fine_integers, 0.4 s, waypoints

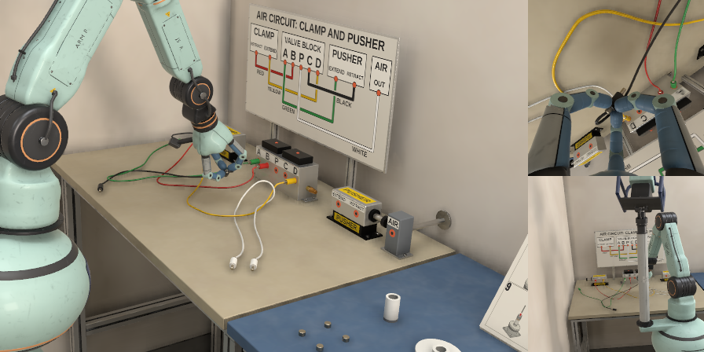R 479 127 86, 46 14 -88, 81 34 47, 8, tips 0 -15 132, 6 3 129, -12 8 132. Base. Camera -372 -1275 671, 53 78 -34, 83 -55 4
47928,12690,8576,15555,22976,5439,828,0,-1495,13246,635,322,12895,-1201,784,13248,0,0,0

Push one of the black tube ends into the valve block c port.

49589,12593,8310,18709,20005,6698,0,0,-969,12945,505,257,12826,-601,384,12848,0,-14,-1
